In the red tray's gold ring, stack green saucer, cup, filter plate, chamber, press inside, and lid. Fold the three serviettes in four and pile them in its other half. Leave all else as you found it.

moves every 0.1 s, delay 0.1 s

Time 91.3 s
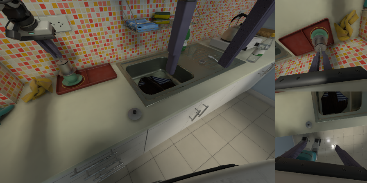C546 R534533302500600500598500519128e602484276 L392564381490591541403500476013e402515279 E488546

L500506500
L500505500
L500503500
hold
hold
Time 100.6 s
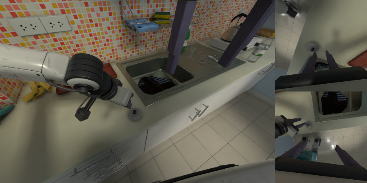C546 R534533302500600500598500519128e602484276 L486592319518591538410500543040e403508277 E488546

L519507489500504500500e514499507
L511504493500503499500e508498503
L505501497e503499501
Le501501501
hold
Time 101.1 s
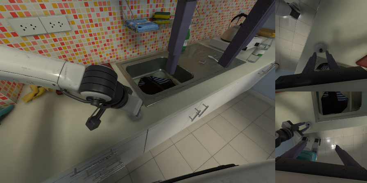C546 R534533302500600500598500519128e602484276 L494594315520590537412500547040e410508281 E488546

hold
hold
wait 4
L500502501500500500497
L501505502
L503509504
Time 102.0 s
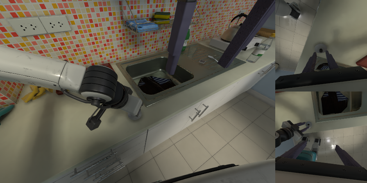C546 R534533302500600500598500519128e602484276 L494595315521590537412501547039e410509281 E488546

L503511506500500500497
L503512506
L503512505
L503510505
L502508504
